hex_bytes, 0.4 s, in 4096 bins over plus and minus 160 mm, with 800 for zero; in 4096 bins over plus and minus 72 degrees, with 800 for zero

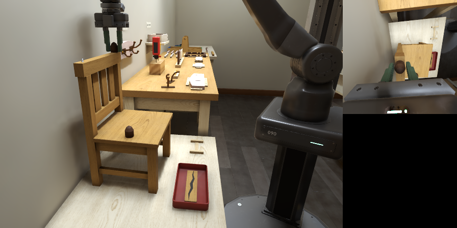R -212 93 901, 0 100 -1, 99 0 -12, 33. Base. Camera 531, 0 37 93, 100 -1 0

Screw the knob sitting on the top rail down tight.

80380680080480D7DBD29800800800
